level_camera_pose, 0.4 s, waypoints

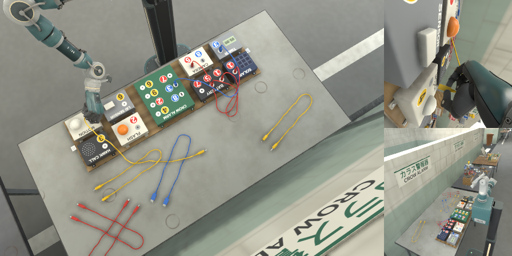R -459 1110 307, -65 50 -57, 66 0 -75, 1, tips 17 34 107, 19 55 108, 6 45 62, -10 43 55, -22 42 50. Base. Camera 1187, 0 97 24, 100 0 0
R385778327435550443566500425001t500500500i500500500m500500500r500500500l500500500 B500500500

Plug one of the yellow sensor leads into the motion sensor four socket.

R386778325433542439566496425000t502511494i502490494
